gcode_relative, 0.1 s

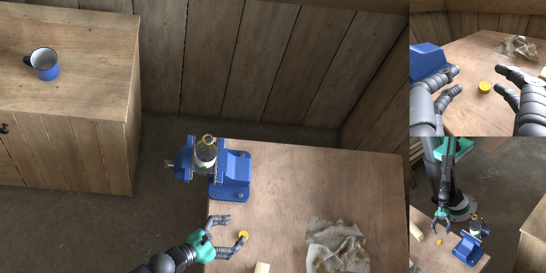R 622 -756 951, 55 -78 -28, -81 -58 2, 55, tips 18 -36 147, 18 35 147, -18 35 146, -18 -35 147. Camera 121 -581 2679, 42 -4 -91, 7 -99 7

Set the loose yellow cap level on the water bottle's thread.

G91 G1 X-0.6 Y-8.1 Z0.5 A0.0 B-0.5 C0.4 S55.0
